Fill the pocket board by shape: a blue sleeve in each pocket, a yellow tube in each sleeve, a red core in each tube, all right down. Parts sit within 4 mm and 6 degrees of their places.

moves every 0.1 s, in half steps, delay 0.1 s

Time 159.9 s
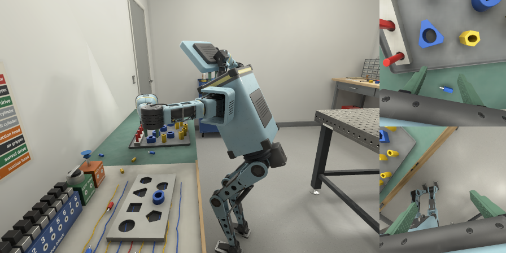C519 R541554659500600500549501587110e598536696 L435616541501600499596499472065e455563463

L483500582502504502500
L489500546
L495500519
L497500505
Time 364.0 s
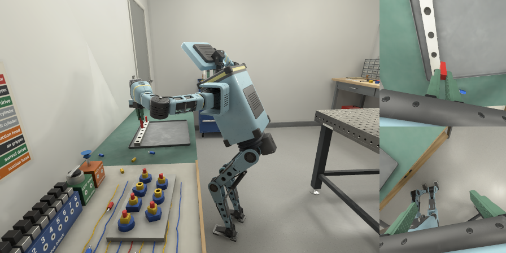C519 R541554699500600499549501587110e598536736 L418596556502600499597498474012e460562496

L527498362500492500500
L527500362498492500500
L525500362498494500500
L525498362500494500500e587500450
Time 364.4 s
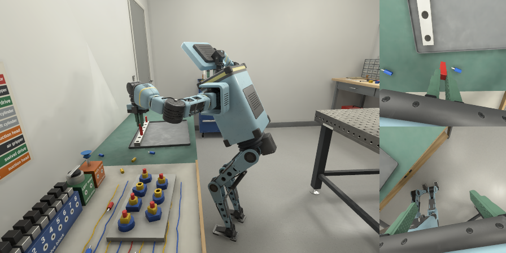C519 R541554699500600499549501587110e598536736 L424596526502600499598498479012e480562478

L525500360500494500500e587506458
L527500360498492502500
L527500362498492500500e575490474
L527500362500494500500e566472482
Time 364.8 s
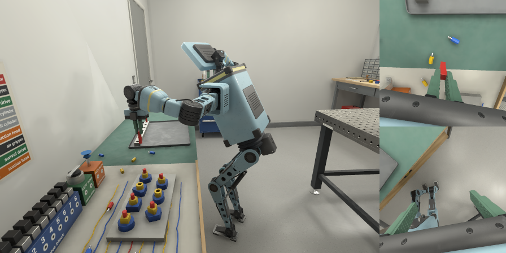C519 R541554699500600499549501587110e598536736 L430596495501600500599499484012e498562469

L525500362500494500500e559460489
L525500362498492500500
L525498362498492502500
L525498362498494502500
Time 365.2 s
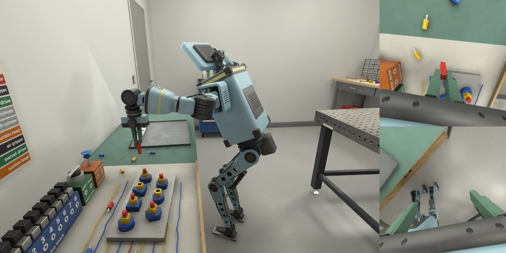C519 R541554699500600499549501587110e598537736 L436596466502600500599498489012e510556466

L525500362498494500500e498500500
L524502367498494500500e480502503
L520506385498494500500e470502505
L516510408498496500500
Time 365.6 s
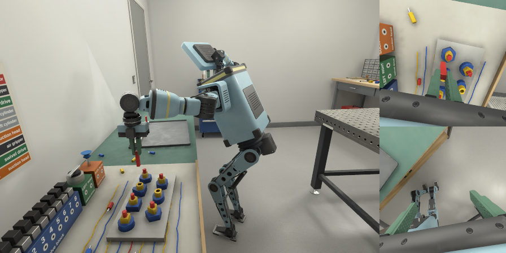C519 R541554699500600499549501587110e598536736 L442596436501600501600500494012e511555466

L509516442
L504520473498498500500
L499514492
hold
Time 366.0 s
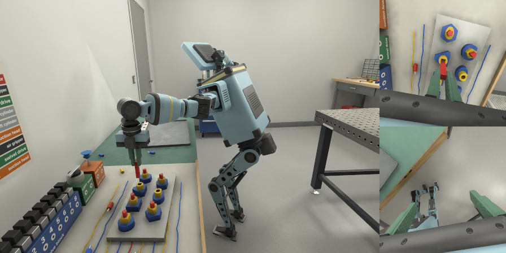C519 R541554699500600499549501587110e598536736 L445599422500600500600500496012e506556467

hold
hold
hold
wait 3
L500510500
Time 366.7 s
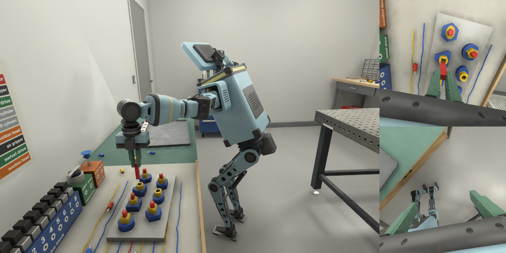C519 R541554699500600499549501587110e598536736 L444599422500600500600500497012e506556467

L502520500502498498500
L502524500
L500524500
L502518500
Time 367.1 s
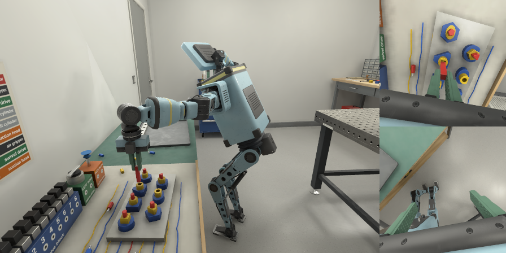C519 R541554699500600499549501587110e598536736 L444604422501600501600499497012e505557467

L502514498
L500518500
L498526500
L500532500
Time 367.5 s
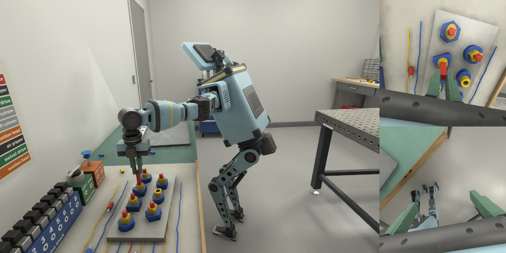C519 R541554699500600499549501587110e598536736 L445608422501600501600499497012e506558467

L500538500
L500538500
L500534500e500516498
L500526500
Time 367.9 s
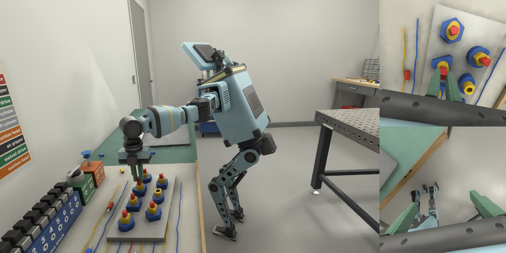C519 R541554699500600499549501587110e598536736 L445616422501600501600499497012e506559467

L500518500
L500510500
hold
hold
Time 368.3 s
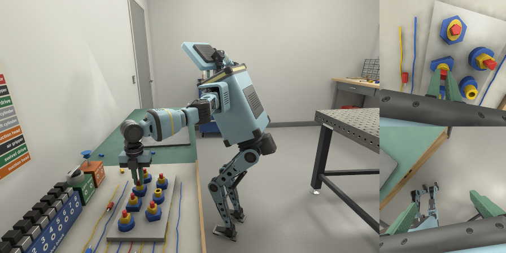C519 R541554699500600499549501587110e598536736 L445619422501600501600499497012e506561467

hold
L500504500500498498511
hold
L500502500500500500500
hold
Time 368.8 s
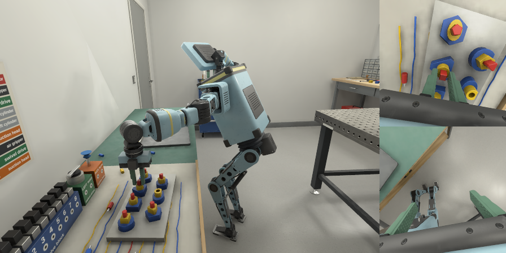C519 R541554699500600499549501587110e598536736 L445619422502600501600498498023e506561467

L500488500
L500472500
L499462506500500500506
L499460516
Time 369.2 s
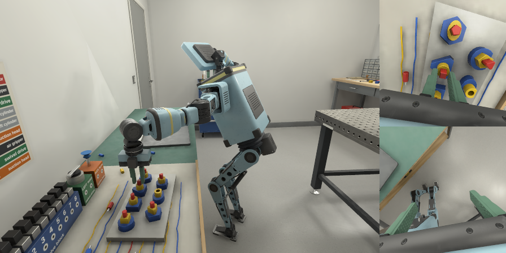C519 R541554699500600499549501587110e598536736 L444616422501600501600499498023e506560467

L493470544500498500500
L486486577500496500500e531496493
L482496606502494500500e536500494
L479500627502492500500e526500496
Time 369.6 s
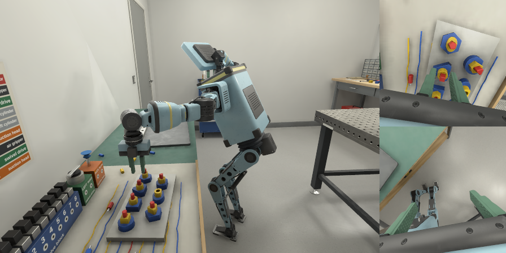C519 R541554699500600500549501587110e598536736 L443610431501600500600499499029e511558466

L477502639502492500500e512500498
L476502643502494500500e498500500
L474500644502494500500e484500502
L476500642502492500500e468504505
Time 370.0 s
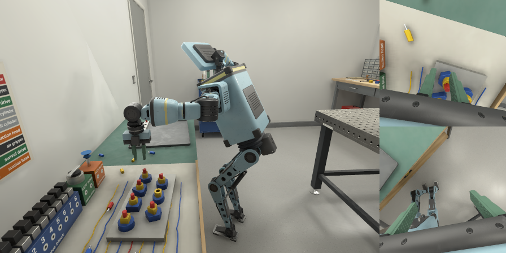C519 R541554699500600500549501587110e598536736 L438610460501600500600499505029e514558466

L476500642502492500500e457504509
L476502642502492500500e443506513
L476502643502492500500e434512517
L476500642500494500500e426512522
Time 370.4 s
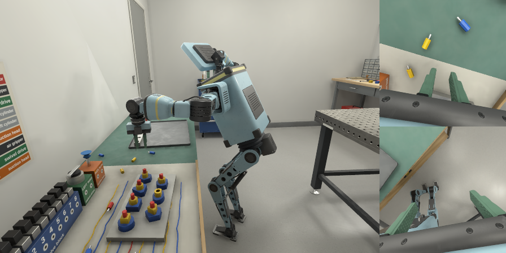C519 R541554699500600499549501587110e598537736 L433610490501600500599499511029e505559467

L476500642500494500500e414516532
L477500639502492500500
L476500642502492500500
L477502639500492500500
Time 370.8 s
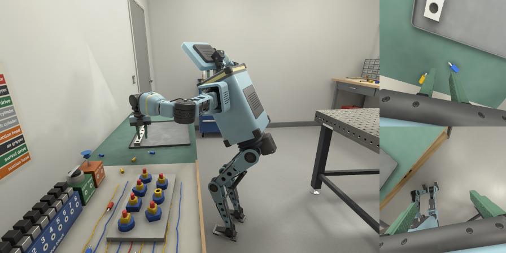C519 R541554699500600499549501587110e598536736 L427610521501600500599499516029e487562474

L477502639500494500500
L477500639500494500500
L476500642500492500500
L476500642500492500500e417510604
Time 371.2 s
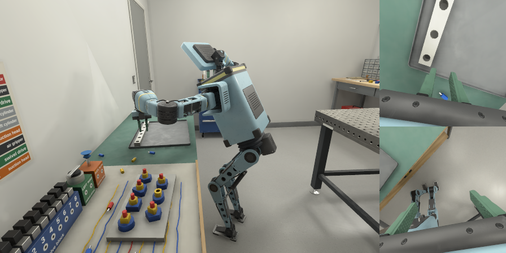C519 R541554699500600500549501587110e598536736 L422610551501600499598499521029e466566490

L477500639500492500500
L477500639500494502500
L477502639500494502500
L475500640500492502500
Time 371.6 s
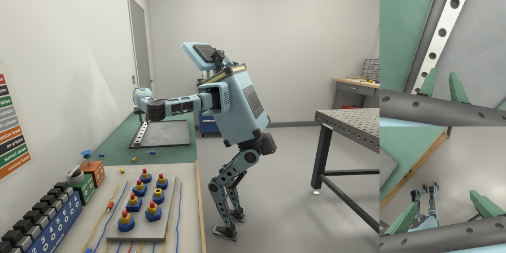C519 R541554699500600500549501587110e598536736 L417610581501600499596499527029e450568514

L475500640500492502500
L475500640500494502500
L475502636500494502500
L476500631500494502500
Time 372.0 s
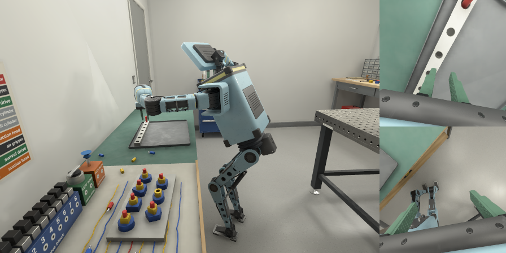C519 R541554699500600500549501587110e598536736 L412610612501600498595499532029e442569544

L477500623500494502500
L480500606502494502500
L484502577502496502500
L488504542500498502500
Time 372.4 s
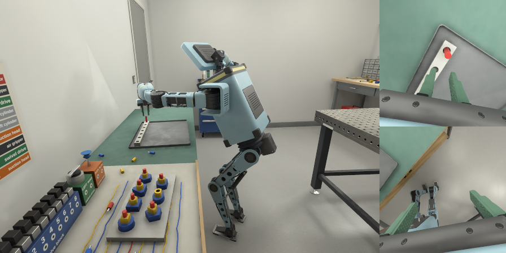C519 R541554699500600500549501587110e598536736 L407610639501600499593499536029e446566574

L493504517
L495502505
hold
hold
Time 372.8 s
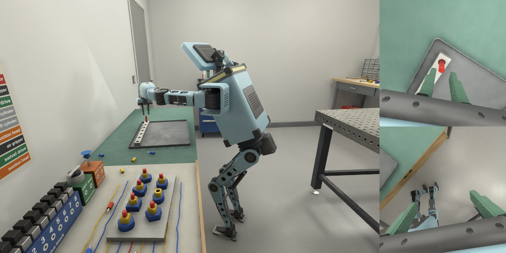C519 R541554699500600500549501587110e598536736 L406611645501600499593500537029e450564583

hold
L498510500500496500500
L498520498500494500500
L498528498
L498528500
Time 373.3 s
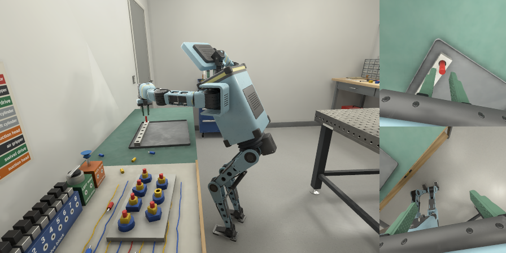C519 R541554699500600499549501587110e598536736 L406613645501600499592500539029e450565583

L500522500
L500512500
hold
L500502500
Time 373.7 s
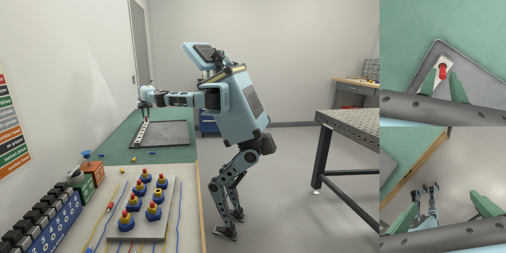C519 R541554699500600499549501587110e598536736 L405617645501600499592500540029e450568583

L500500500500500500471
L500502500
hold
hold
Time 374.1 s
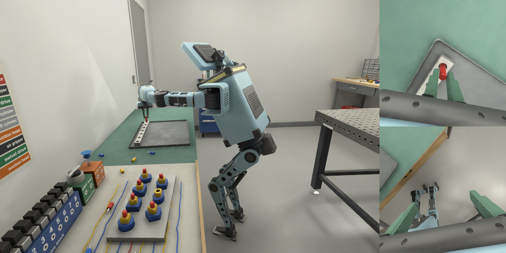C519 R541554699500600499549501587110e598536736 L405618645501600499592500540014e450568583

hold
hold
L500484500
L502462498
L502428489
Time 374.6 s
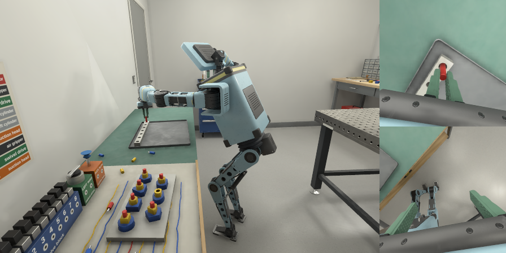C519 R541554699500600499549501587110e598536736 L405617645501600499592500540013e450567583

L506408475
L514418447
L520444422
L523470399
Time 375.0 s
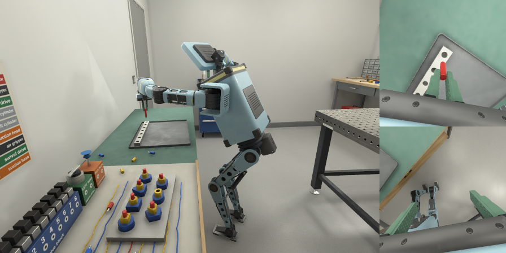C519 R541554699500600499549501587110e598536736 L407600639500600499592500540013e447560575

L528486384500498498500e479492366
L533500373500498498500e491492354
L536502367
L535504361
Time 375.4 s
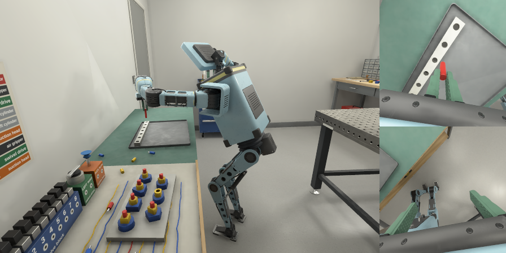C519 R541554699500600499549501587110e598537736 L413596615499600499591501540013e442559546

L535500361
L535500361
L535502361
L535502361
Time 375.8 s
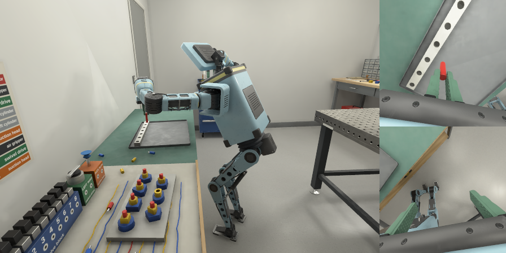C519 R541554699500600499549501587110e598537736 L420596585499600499591501540013e448561517

L535502361
L535500361
L535500361
L533500361
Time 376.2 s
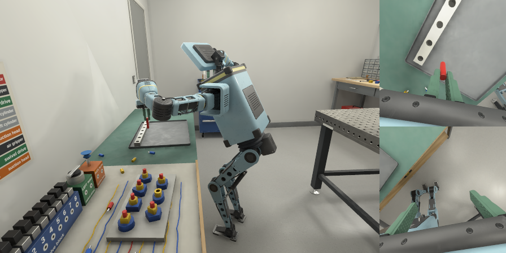C519 R541554699500600499549501587110e598537736 L428596555500600499591501540013e465563491

L533500361
L533500363500498500500
L533500363
L533500363e607498457
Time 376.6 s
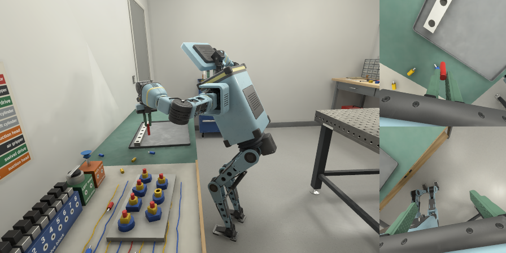C519 R541554699500600499549501587110e598537736 L435596525500600500591500541013e488562473

L533500361e604490467
L533502361e604464478
L533500363e593456487
L533496363e578474494
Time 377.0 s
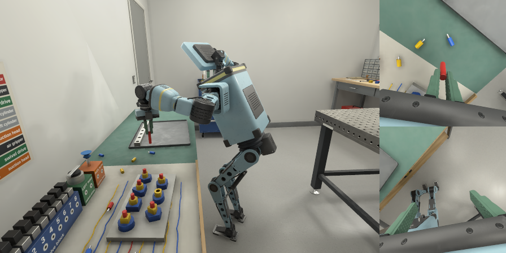C519 R541554699500600499549501587110e598537736 L443596495500600500591500541013e512558466

L533498363e562494496
L533500361e548500498
L533500361e536498500
L533500363e520498501
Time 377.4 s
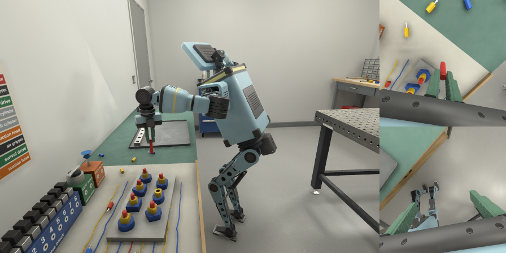C519 R541554699500600499549501587110e598536736 L451596466500600500591500541013e526555465

L533500363e508500501
L533500361e490500500
L531500362498498500500
L527504376
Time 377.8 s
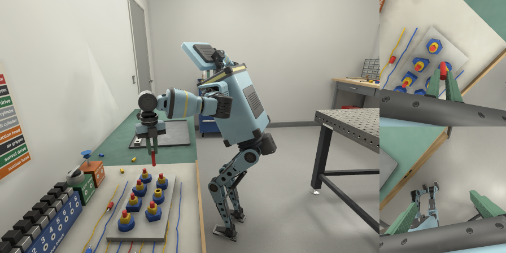C519 R541554699500600499549501587110e598536736 L458596436500600501591499541013e528555465

L524506395
L516512425
L508520458
L499518484
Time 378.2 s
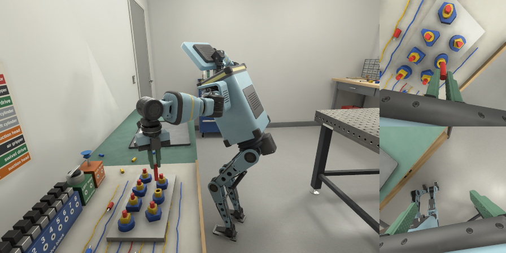C519 R541554699500600499549501587110e598536736 L464597413500600501591500542013e519554465

hold
L498502500
hold
hold
L500510500500502500500
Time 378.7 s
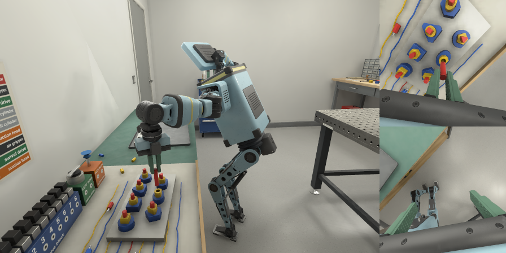C519 R541554699500600499549501587110e598536736 L464599411500600500591500542013e518555465

L500520502
L502524502500502498500
L502524500
L500520500
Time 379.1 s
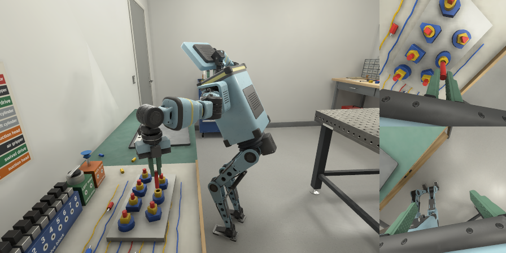C519 R541554699500600499549501587110e598536736 L465603411501600500591499541013e518556465

L498514500
L500518500
L500524500e504518499
L500532500
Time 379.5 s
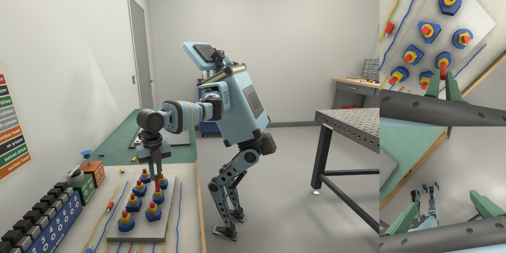C519 R541554699500600499549501587110e598536736 L464607411501600500591499541013e519557465

L500538500
L500538500
L502534500
L500526500
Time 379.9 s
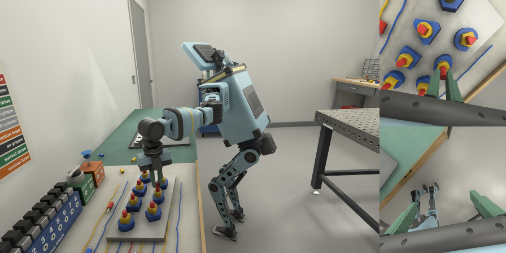C519 R541554699500600499549501587110e598536736 L464615411501600500591499541013e519561465

L500518500
L500510500
hold
hold
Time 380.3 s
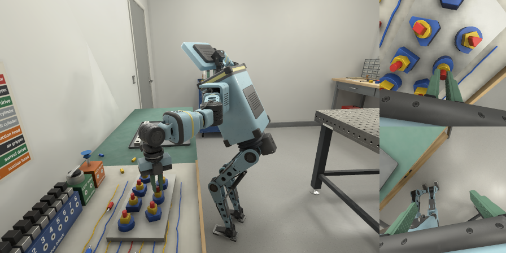C519 R541554699500600499549501587110e598536736 L465619411501600500591499541013e519563465

hold
L500504500500500500511
hold
hold
hold
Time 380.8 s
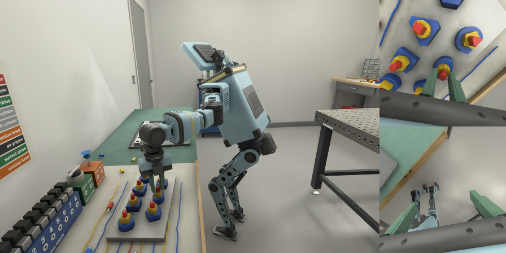C519 R541554699500600499549501587110e598536736 L465619411501600500591500541024e520563465

L500490500
L500474500
L499448508500500500540
L499418522500500500540e512472498
